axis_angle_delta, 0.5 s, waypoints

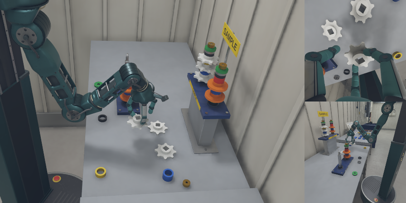R 410 186 140, 0 -1 -100, -47 -88 1, 61, tips 0 -52 153, 28 16 154, -27 16 154. Base. Camera 728 -744 995, -22 75 -62, 93 35 9

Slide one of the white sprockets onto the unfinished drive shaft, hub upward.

position: -4.7 17.8 7.6; rotation: 0.01 0.02 1.00 32.9; gripper: 4.6; thumb: 0.0 0.0 0.0; index: -1.3 -0.7 -0.4; middle: 1.2 -0.7 -0.4
